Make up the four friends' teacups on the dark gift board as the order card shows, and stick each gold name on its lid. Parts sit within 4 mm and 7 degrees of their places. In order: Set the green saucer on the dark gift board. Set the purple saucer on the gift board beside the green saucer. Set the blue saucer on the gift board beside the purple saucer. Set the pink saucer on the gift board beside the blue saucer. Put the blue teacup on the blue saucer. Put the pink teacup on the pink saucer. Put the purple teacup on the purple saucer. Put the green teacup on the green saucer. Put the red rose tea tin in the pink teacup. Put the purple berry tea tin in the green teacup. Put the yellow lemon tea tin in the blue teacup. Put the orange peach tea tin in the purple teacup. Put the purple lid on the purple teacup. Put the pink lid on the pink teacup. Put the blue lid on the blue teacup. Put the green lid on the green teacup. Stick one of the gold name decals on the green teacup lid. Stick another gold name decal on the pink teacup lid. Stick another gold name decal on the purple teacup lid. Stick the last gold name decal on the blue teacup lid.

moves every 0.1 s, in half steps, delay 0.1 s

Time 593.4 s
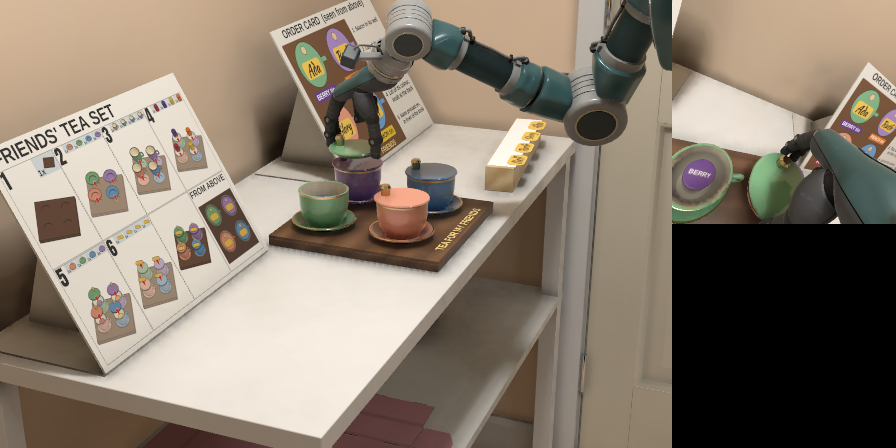C522 R500640662500600500432500574079t515501625i524595626m506594625r490542558l478541552e592624660

R467504432
R479502457
R491500479
hold
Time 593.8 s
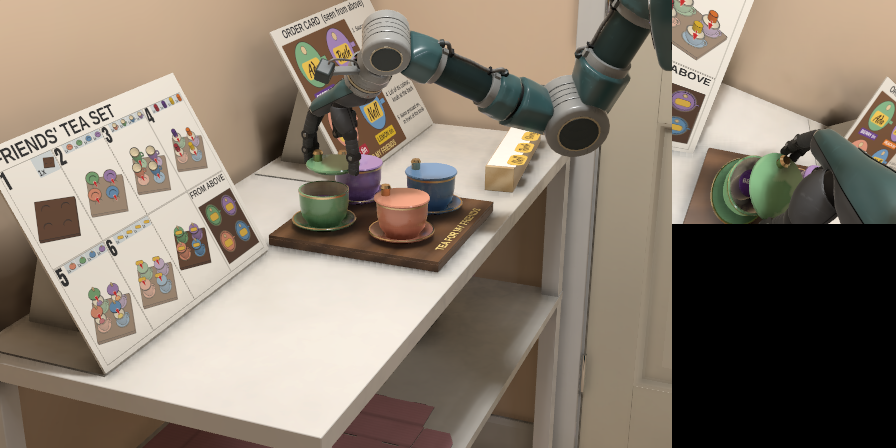C522 R494641653500600500433500574079t515501625i524595626m506594625r490542558l478541552e586625653

hold
Rt501507500i499499500r500501500
hold
hold
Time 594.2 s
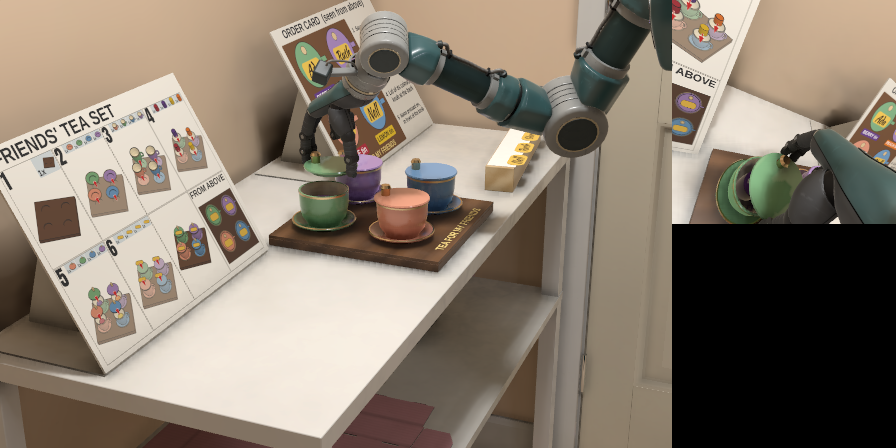C522 R494641652500600500433500574079t516501625i523595626m506594625r490542558l478541552e586625653

hold
R502500501e501496509
hold
hold
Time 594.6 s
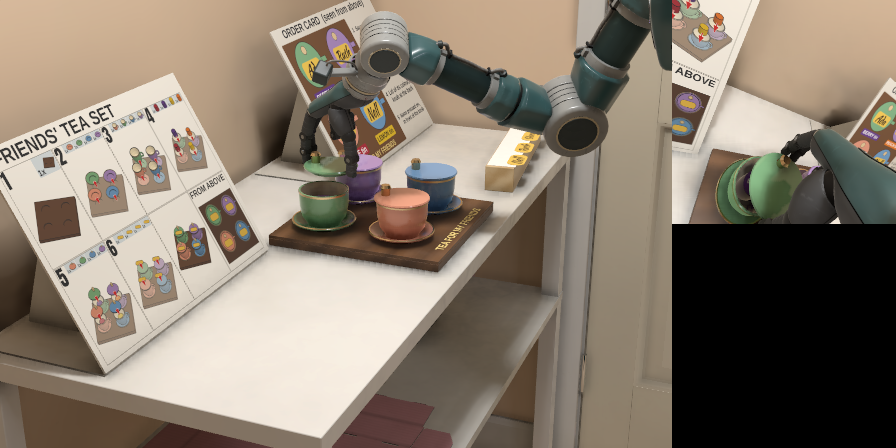C522 R494641653500600500433500574079t516501624i523595626m506594625r490542558l478541552e586624654

Rt499507501
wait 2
R496506494
R490516492500498500500
R486528488500496500500
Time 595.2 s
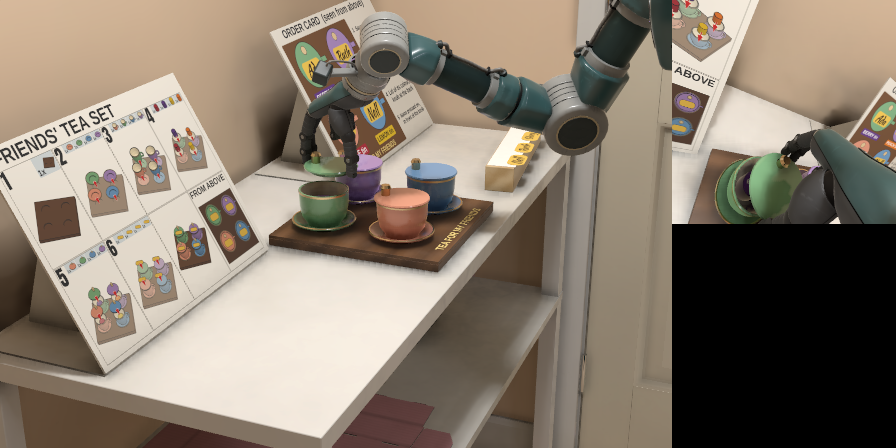C522 R494642652500600500433500574079t516501625i523595626m506594625r490542558l478541552e586624654

R485532489
R490530492
R498524495t499506500i500499500m501495500
Rt500502500m500498500
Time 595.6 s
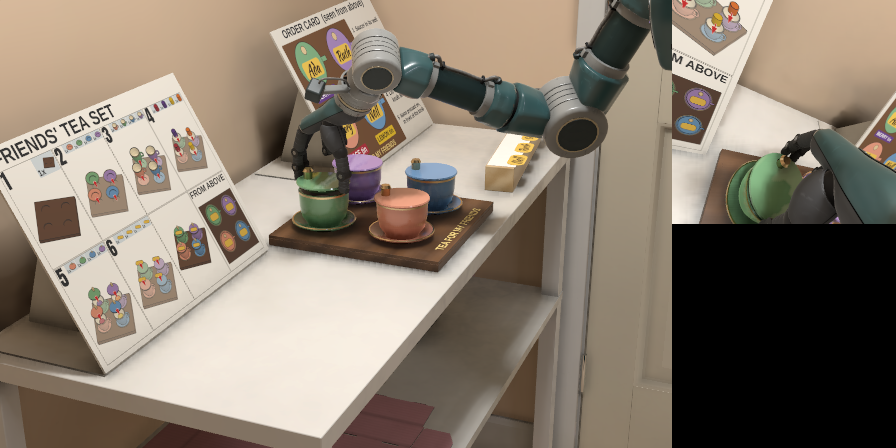C522 R491648651500600499431501573079t515501625i523595626m506594625r490542558l478541552e586625652

Rt500499500i500501500m500501500
R501496498t500499500i500502500
Rt500498500i500503500m500502500
R501496498t500498500i500503500m500503500
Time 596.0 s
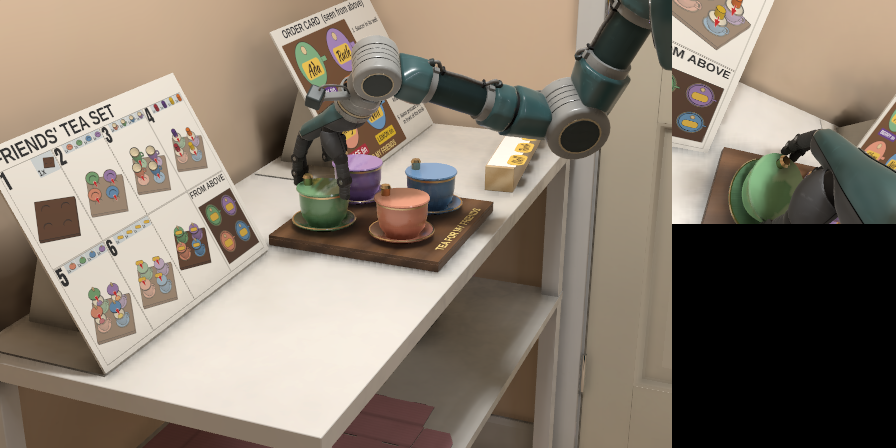C522 R491649651500600499431500573083t515498624i523597626m506596625r490542558l478541552e586625652

R503496499t500494500i500505500m500507500r500499501l500499501
Rt500494500r500500503l501498503
Rr500500504l501498503
R501498498r500500504l501499505
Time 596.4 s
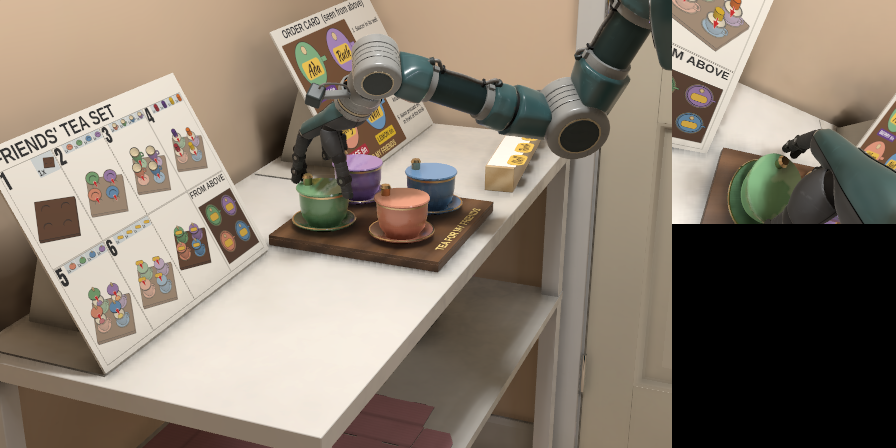C522 R491648651500600499431500573096t515492624i523602625m506602625r490542560l479539554e586625652

Rt500499500i501500500r499500503
Rl500500503
R502496496r500500502l500500502
R502486496e498486504
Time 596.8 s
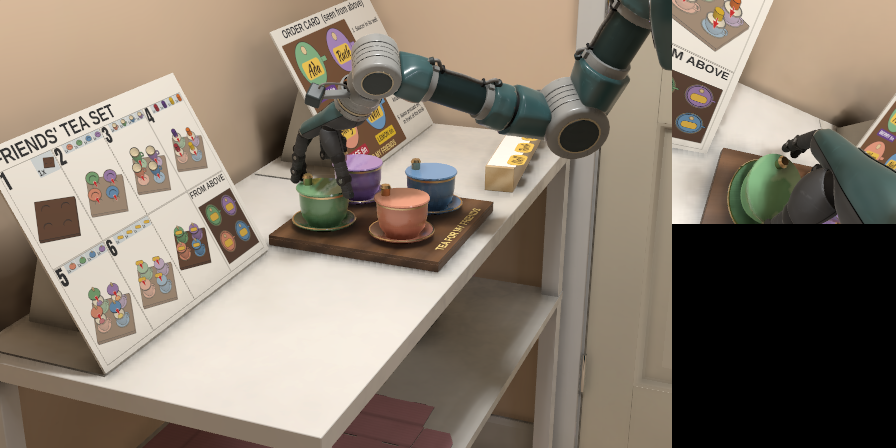C522 R491648651500600499432500573096t515491624i524602625m506603625r490542564l479539558e586625652

R501470498r500499501e498470504
R501454498r500499501e498456504
R501444498e497452501
R501442498r500499501e496452500
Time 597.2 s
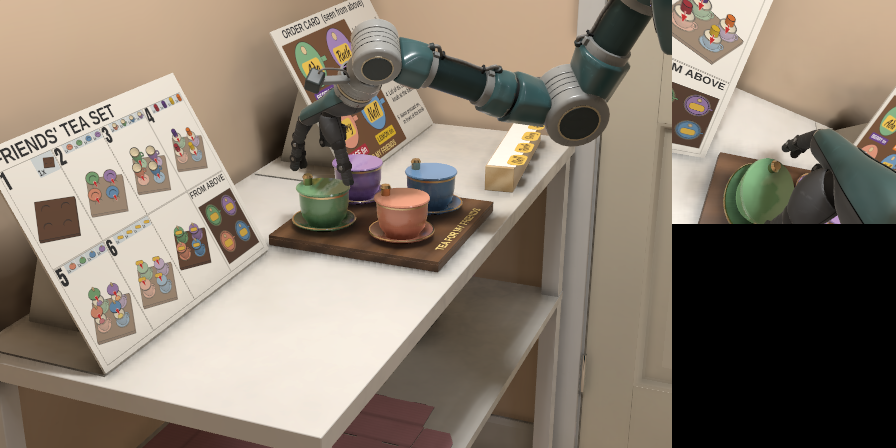C522 R491640651500600499431500573096t515491624i524602625m506603625r490541565l479539559e586618653

R503448499e497454501
R503456497e500456500
R502458496e500456500
R501458498e500456500
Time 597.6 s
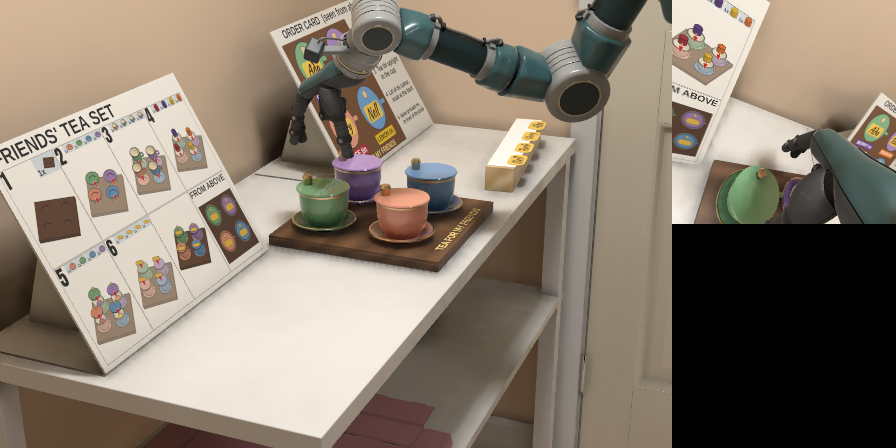C522 R491631651500600499431500573096t515491624i524602625m506603625r490540566l479539559e586609653

R501456498e497456501
R503458499e500456500
R502456496e500454500
R502456496e500454500
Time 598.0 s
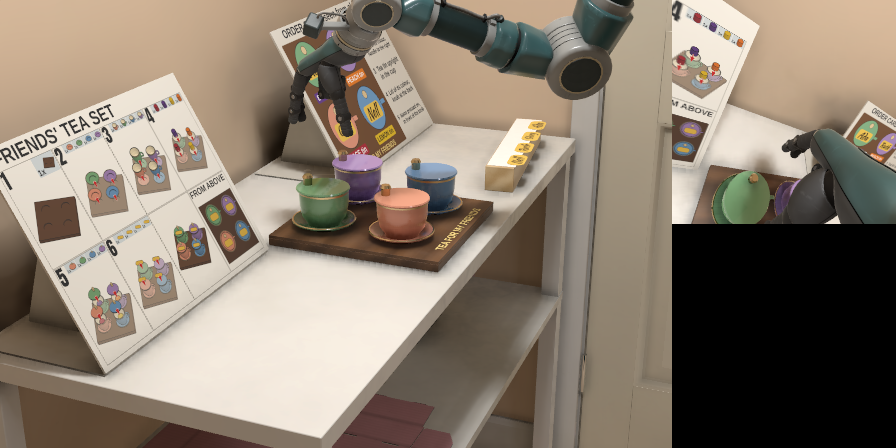C522 R491622651500600499431500573096t515491624i524602625m506603625r490540566l479539559e586600653

R501462498e500456500
R501476498e502468501
Re502484501
hold
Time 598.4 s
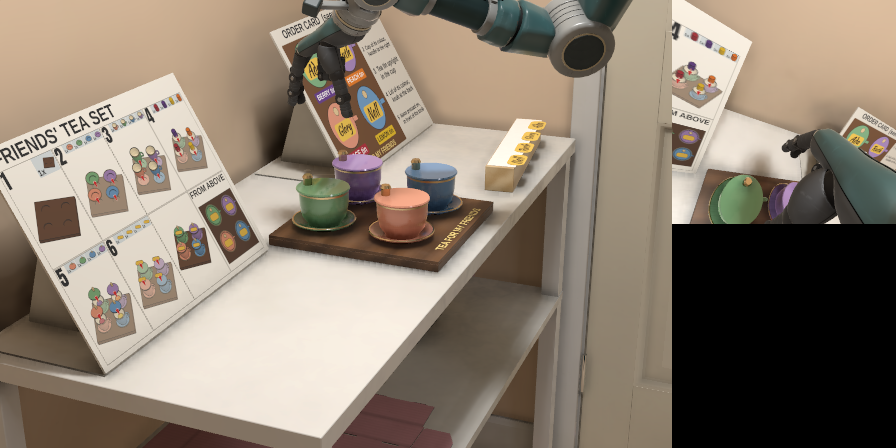C522 R491617651500600499431500573096t515491624i524602625m506603625r490540566l479539559e586593653

hold
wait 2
Ri499501500
Rt500499500i498501500m499488500
Rt500498499i495502499m498458486
